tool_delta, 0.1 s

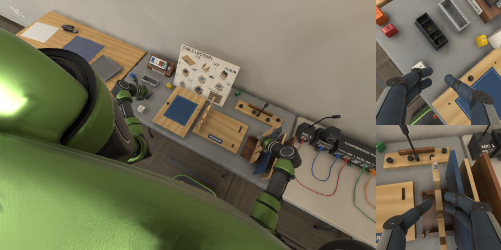R 439 850 290, 34 83 45, 84 -5 -54, 21, tips 0 -20 145, 12 19 146, -12 18 146. L -277 861 587, -6 93 35, 95 -5 29, 21, tips 0 20 145, 12 -18 147, -12 -18 147. Base. Camera 1765, 0 91 41, 100 0 0

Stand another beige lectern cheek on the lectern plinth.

R495499517500499500499t500500500i500500500m500500500 L500500500500500500501t500500500i500500500m500500500 B500500500
